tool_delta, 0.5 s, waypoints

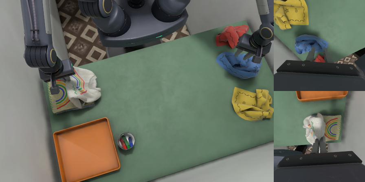R -288 772 252, -1 100 1, -95 0 -30, 4. L 458 822 376, 0 100 0, -92 0 39, 30. Base. Camera 984, 0 97 25, 100 0 0

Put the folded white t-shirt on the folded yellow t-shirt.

R501591591504501501496 L500500500 B500500500
